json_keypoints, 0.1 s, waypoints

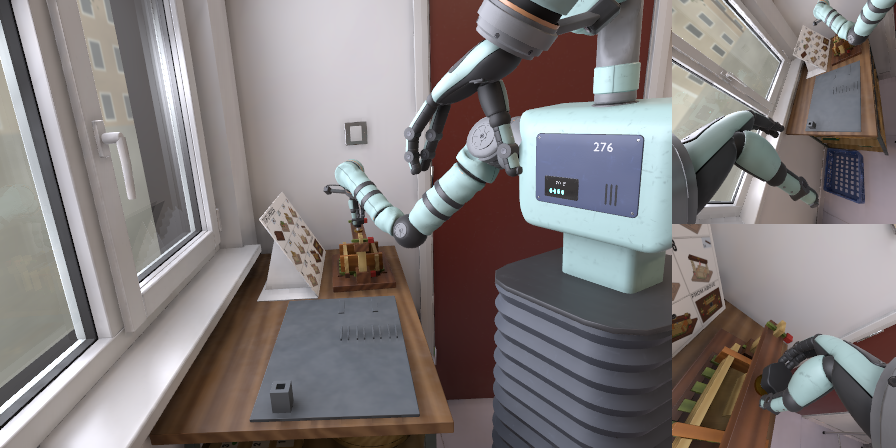R 145 -736 192, 0 0 -100, -69 -73 0, 47, tips 13 9 105, 18 68 105, 3 69 105. L 479 139 494, 0 0 -100, -34 94 0, 81, tips 13 10 103, 18 -89 104, 3 -90 105. Base. Camera 772 461 557, -40 -88 -27, -90 43 -8
{"right": {"points": [145.0, -735.1, 312.3, 167.7, -711.2, 192.2, 121.9, -759.8, 192.4], "thumb": [12.7, 9.0, 104.9], "index": [18.2, 68.3, 105.2], "middle": [3.5, 68.5, 105.4]}, "left": {"points": [479.3, 138.9, 614.4, 461.9, 186.3, 494.5, 496.1, 91.7, 494.3], "thumb": [12.7, 10.3, 103.3], "index": [17.8, -89.0, 104.3], "middle": [3.4, -89.5, 105.2]}, "base": [0.0, 0.0, 0.000]}

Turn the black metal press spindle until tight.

{"right": {"points": [143.7, -735.1, 311.3, 146.6, -701.4, 191.4, 141.8, -768.4, 191.2], "thumb": [12.5, 9.1, 104.9], "index": [18.1, 68.5, 105.2]}, "left": {"points": [480.2, 138.5, 614.0, 462.8, 185.9, 494.1, 497.0, 91.3, 493.9]}}
